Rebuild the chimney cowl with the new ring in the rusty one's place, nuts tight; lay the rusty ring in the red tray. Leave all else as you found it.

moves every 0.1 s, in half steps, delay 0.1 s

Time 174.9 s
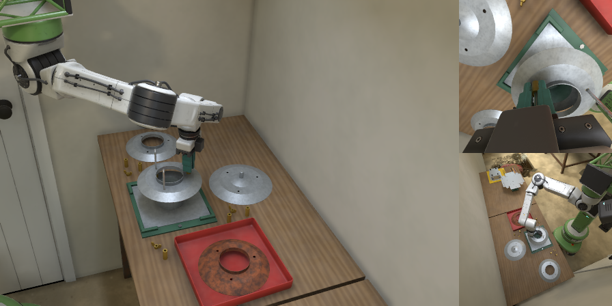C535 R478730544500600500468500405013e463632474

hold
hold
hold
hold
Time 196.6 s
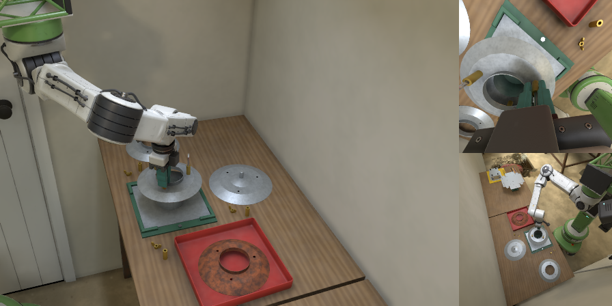C535 R461729523500600500468500405013e446629454

hold
hold
hold
hold
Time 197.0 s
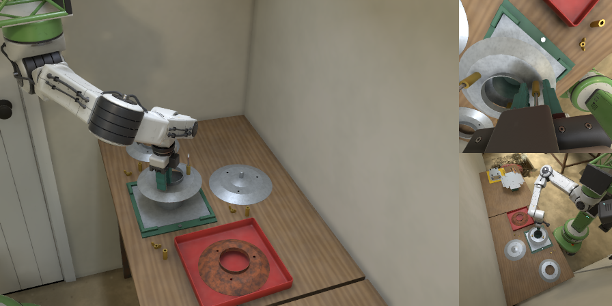C535 R461731523500600500468500405027e446630454

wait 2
R500476500
R500448500
R499426498
R498418501500498500495
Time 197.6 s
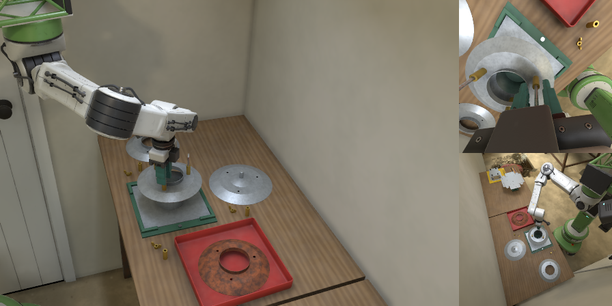C535 R461726523500600500468500405027e445626454

R496426514500492500500
R493444533501486502500
R491466566501478502500
R487482594500470500500
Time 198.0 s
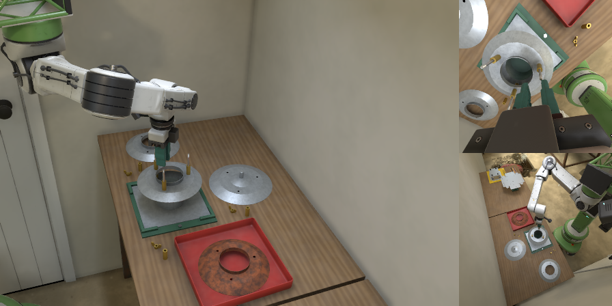C535 R460711526500600500473500404022e444614455

R483494610500468500500
R481498610500470500500
R481500610500470500500
R482500612502468499500
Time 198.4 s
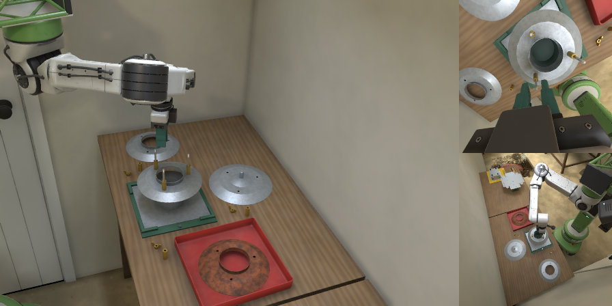C535 R456708550500600500498500400022e459616473

R482500612502468499500
R481500610500470500500
R481504610500470500500
R481508610500468500500
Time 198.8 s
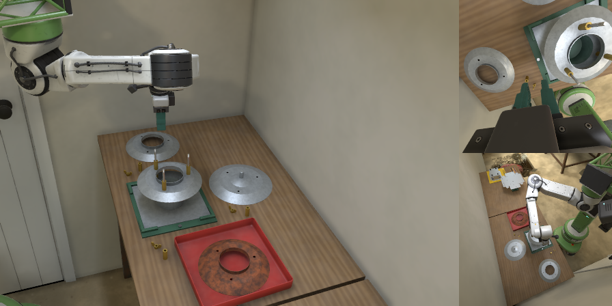C535 R453709572500600500518500402022e471619497

R483520608502466499500
R483532603502464499500
R484548593500462500500
R485564582500462500500
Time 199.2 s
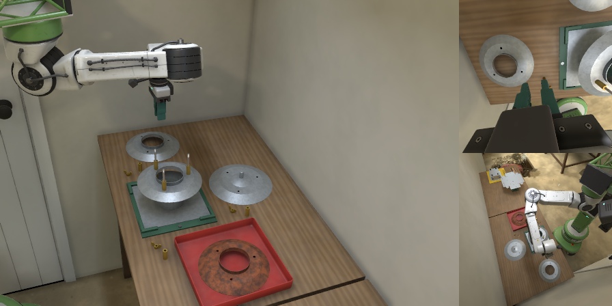C535 R448714597500600500546500411022e475626522

R489580568502464499500
R491592553502466499500
R495600537502468499500
R497600524502470499500
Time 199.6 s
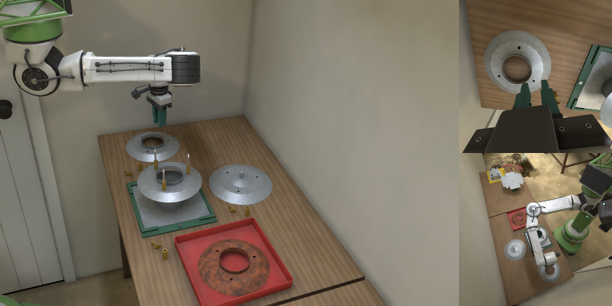C535 R446732611500600500568500426022e474638540

R499582511500478500500
R499556502500486500500
R500528500
R499508498502498499500
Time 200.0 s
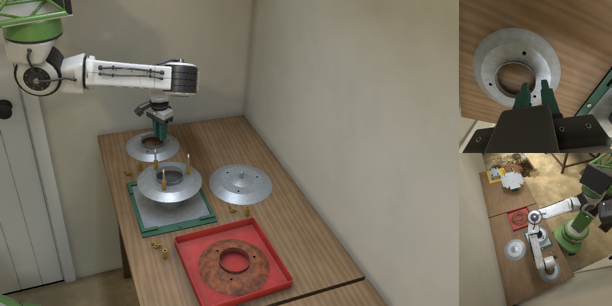C535 R446748613500600500578500437022e471650545

R500500500
hold
R500500500
R500512500
R500524500
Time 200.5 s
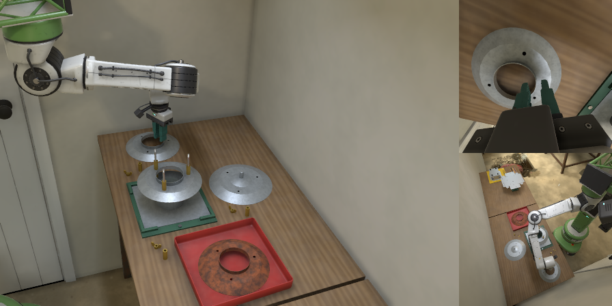C535 R446749613500600500578500437022e471651545

R498532501
R498532501
R500530500
R502524499
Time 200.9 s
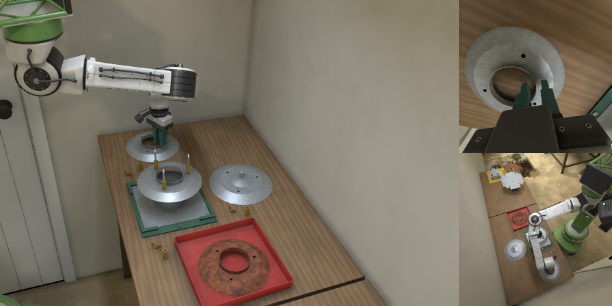C535 R445754613500600500578500437022e470655546

R500514500
hold
R500500500
R500500500500500500478
hold
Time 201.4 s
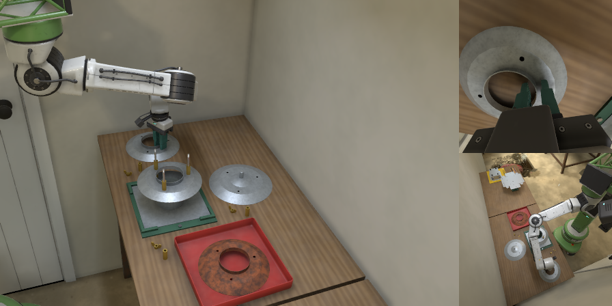C535 R446758614500600500578500437022e470657547

hold
hold
hold
hold
hold
